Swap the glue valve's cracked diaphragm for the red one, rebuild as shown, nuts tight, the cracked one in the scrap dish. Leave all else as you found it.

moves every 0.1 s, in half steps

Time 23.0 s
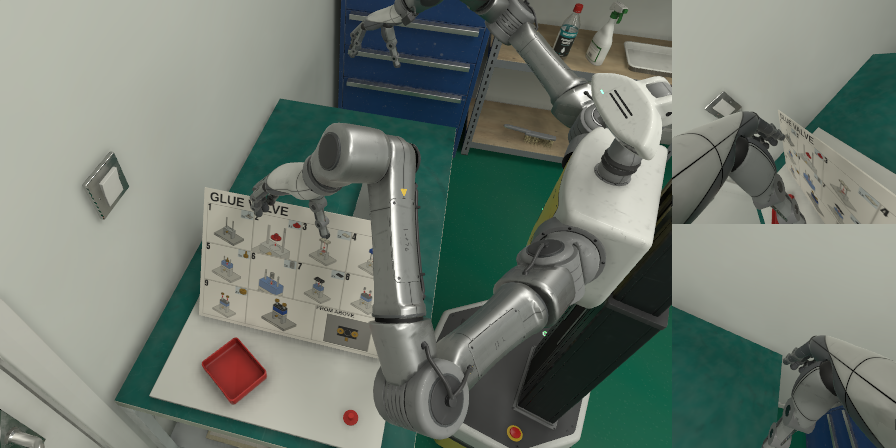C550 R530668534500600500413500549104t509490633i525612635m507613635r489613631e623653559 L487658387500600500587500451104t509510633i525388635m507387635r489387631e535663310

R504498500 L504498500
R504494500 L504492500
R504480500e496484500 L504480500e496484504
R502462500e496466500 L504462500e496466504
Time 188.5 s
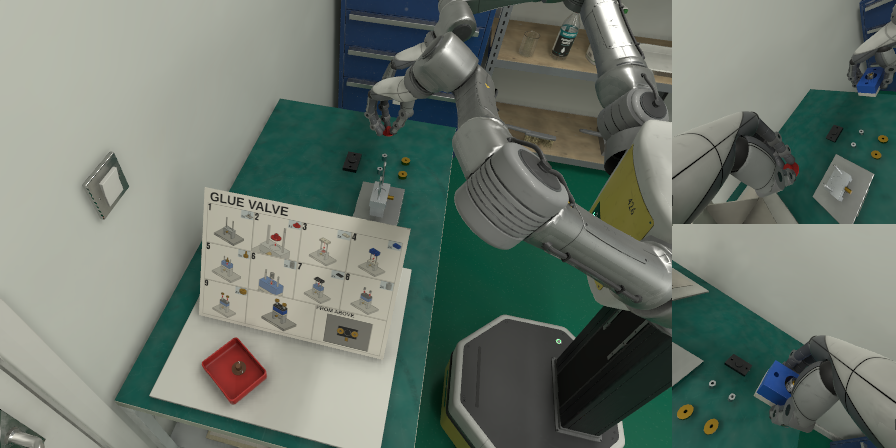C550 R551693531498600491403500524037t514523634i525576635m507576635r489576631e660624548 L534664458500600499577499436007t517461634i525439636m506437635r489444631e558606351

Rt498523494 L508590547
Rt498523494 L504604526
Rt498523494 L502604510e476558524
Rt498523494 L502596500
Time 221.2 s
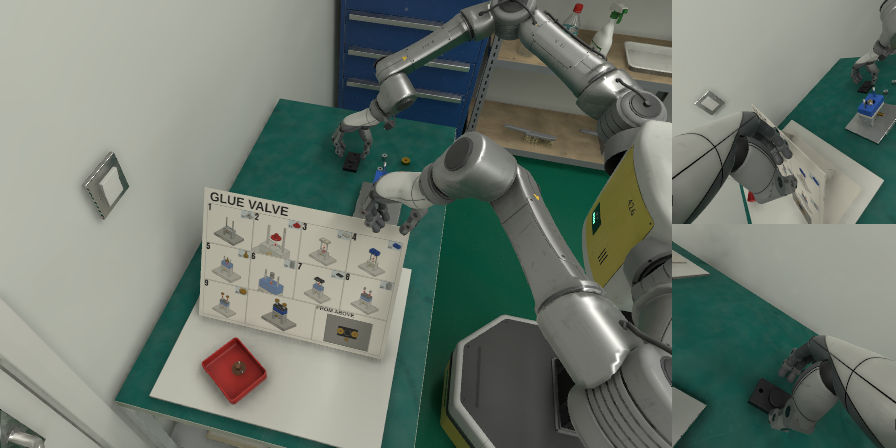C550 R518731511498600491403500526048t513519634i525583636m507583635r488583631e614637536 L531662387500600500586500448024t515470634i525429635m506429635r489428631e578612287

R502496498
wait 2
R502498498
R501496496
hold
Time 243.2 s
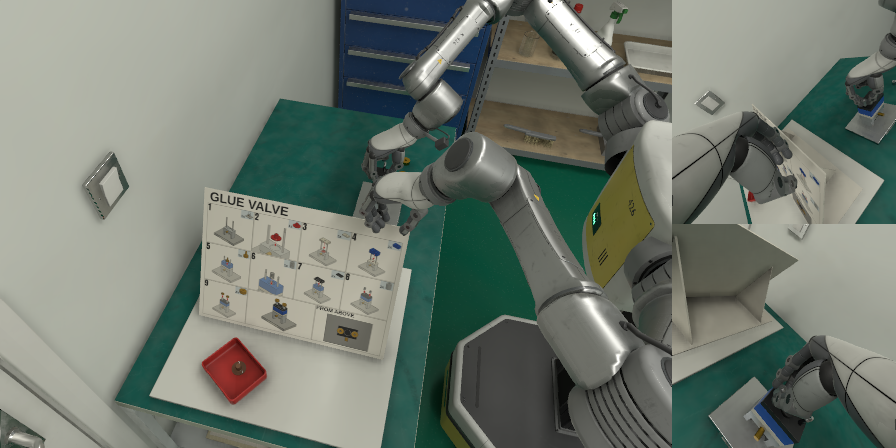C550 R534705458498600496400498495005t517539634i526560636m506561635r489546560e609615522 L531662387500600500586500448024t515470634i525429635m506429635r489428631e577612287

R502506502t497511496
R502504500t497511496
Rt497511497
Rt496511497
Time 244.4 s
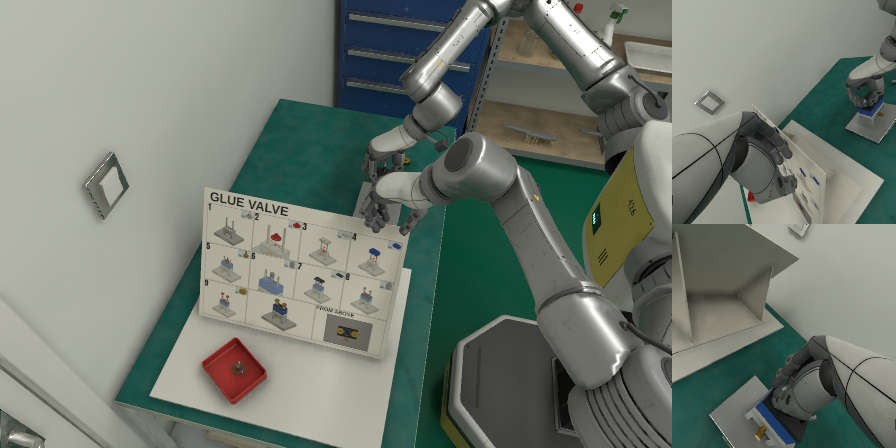C550 R534706458498600496400498495006t517538634i526560636m506562635r489546560e608615522 L531662387500600500586500448024t515470634i525429635m506429635r489428631e577612287

Ri500501500m500501500
Rt500499500i500501500m500501500
R502496502t500497500i500503500m500504500
R502486502t499493500i500509500m500508500r500499503
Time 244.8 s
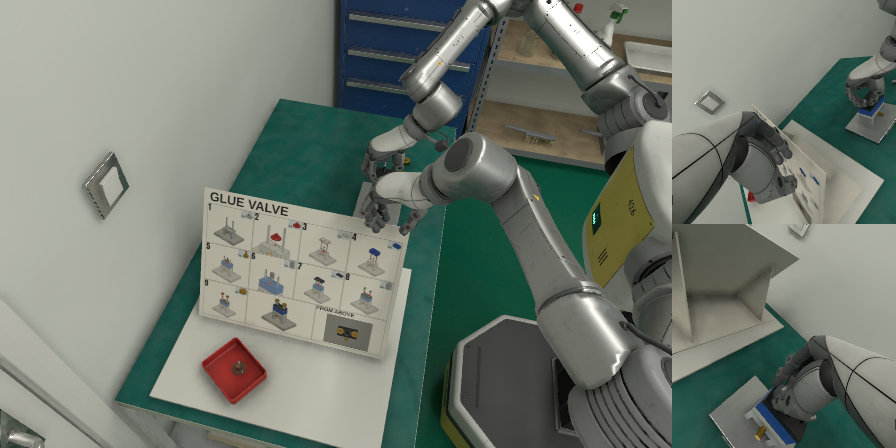C550 R534706459498600496400498495010t516537634i527562636m506564635r489546560e608615522 L531662387500600500586500448024t515470634i525429635m506429635r489428631e577612287

R502472500t499493500i499510500m500509500r500498506
R502454500i499507500m500505500r500497507
R503442506r500498507
R506440523500502500500e532478511
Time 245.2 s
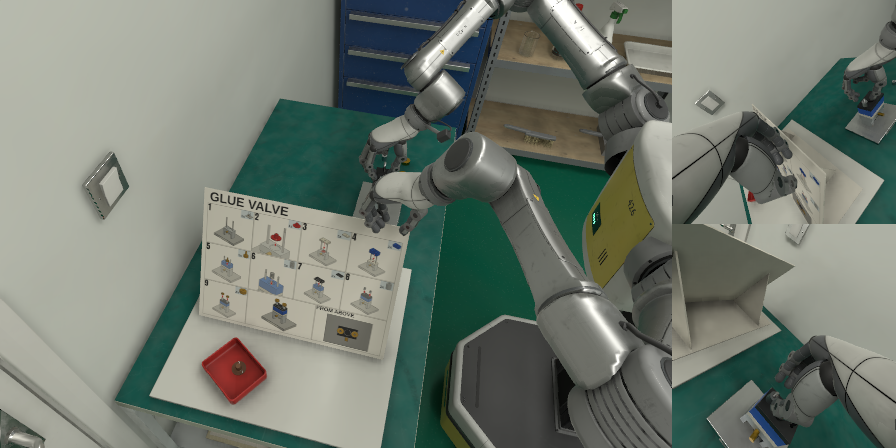C550 R534698459498600496400497495025t515530634i526571636m506572635r489543568e612612523 L531662387500600500586500448024t515470634i525429635m506429635r489428631e577612287

R510450547500506500500r500500503
R515468575502510500500
R517488599502514498500
R519498610502516498500r500500501
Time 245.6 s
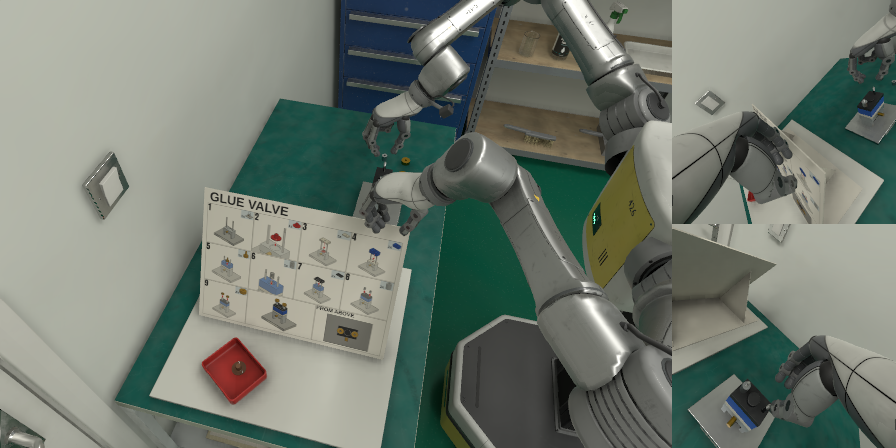C550 R536691473498600497400498501025t515530634i526572636m506571635r489543571e623611530 L531662387500600500586500448024t515470634i525429635m506429635r489428631e577612287

R520500614502518498500e557516539
R519502612502518498500e554514533
R517506611504518497500e550518530
R518522606504516497500e541524527
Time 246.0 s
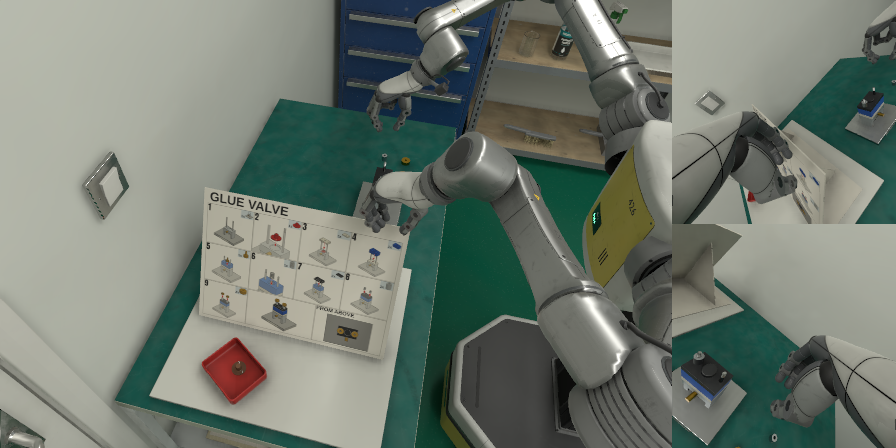C550 R539692496499600498401499514025t515530634i526572636m506571635r489543571e635614538 L531662387500600500586500448024t515470634i525429635m506429635r489428631e577612287

R517540599502516500500e530526523
R514566583502514500500
R510586561502510500500
R506602537
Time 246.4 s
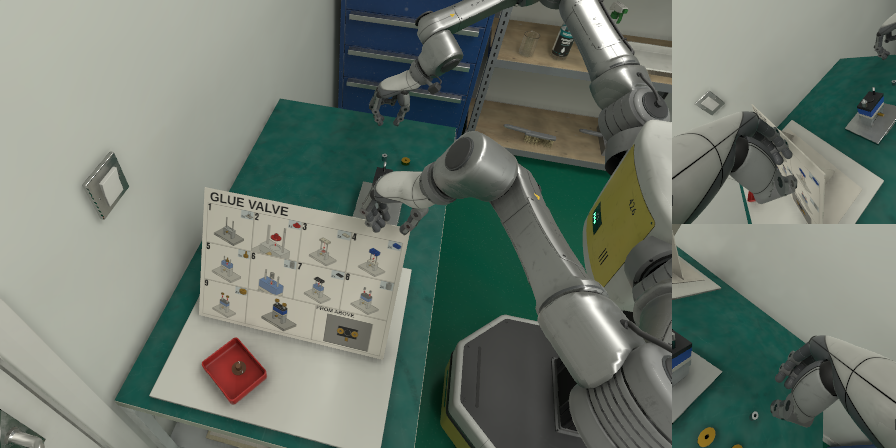C550 R542704514500600499403500523025t515530634i526572636m506571635r489543571e640620543 L531662387500600500586500448024t515470634i525429635m506429635r489428631e577612287

R503608518502502500500
R503604504e453532496
R502590498
R504564497
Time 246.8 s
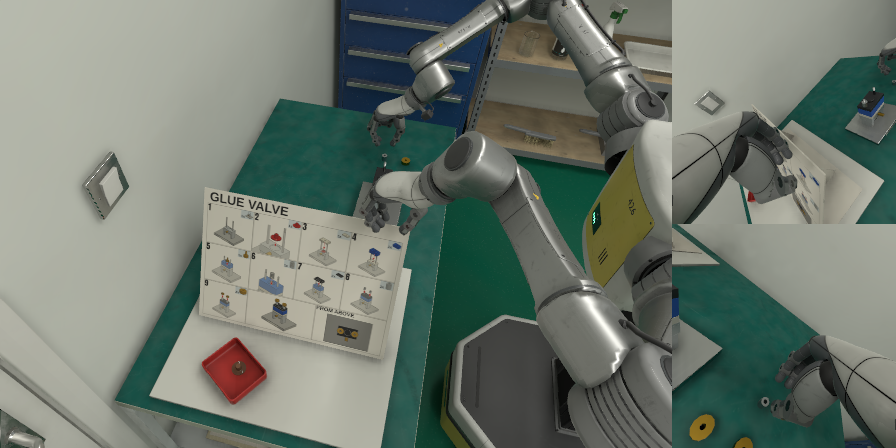C550 R542726517501600500403501524025t515530634i526572636m506571635r489543571e632627543 L531662387500600500586500448024t515470634i525429635m506429635r489428631e577612287

R502538498
R502516498
hold
R502498498
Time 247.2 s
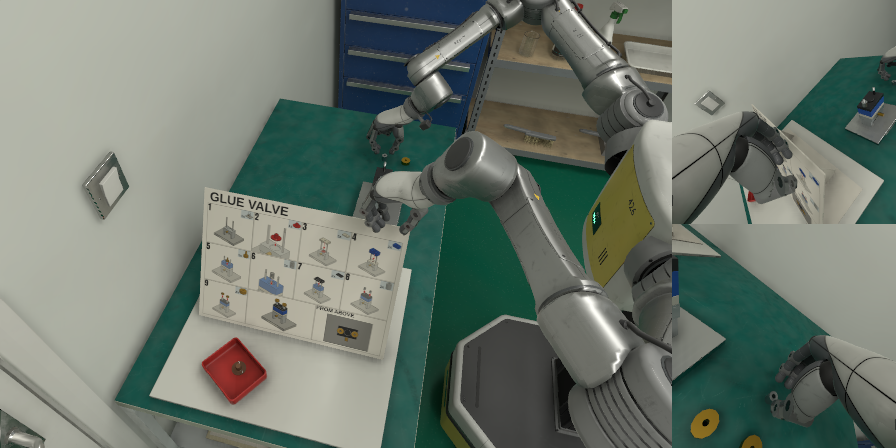C550 R542731517500600500403500524025t515530634i526572636m506571635r489543571e630630543 L531662387500600500586500448024t515470634i525429635m506429635r489428631e577612287

hold
hold
hold
R502498498
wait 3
R504502497
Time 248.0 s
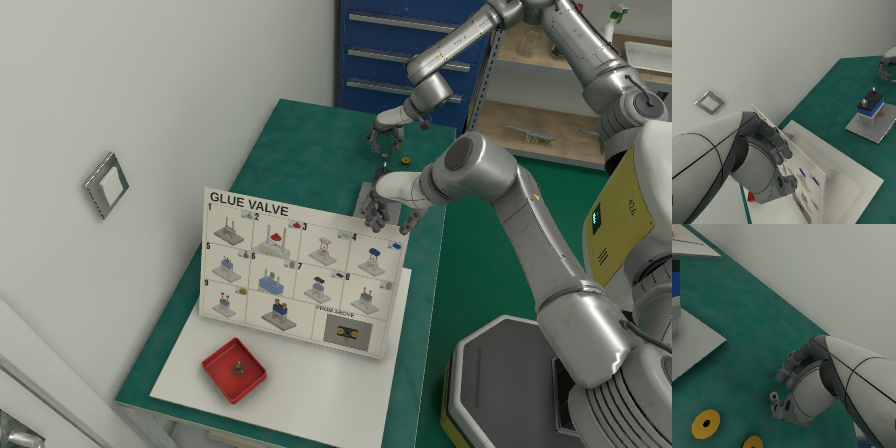C550 R542731516500600500403500524025t515530634i526572636m506571635r489543571e630630543 L531662387500600500586500448024t515470634i525429635m506429635r489428631e577612287

R506510497500502500500
R506518497
R504524497
R502522498
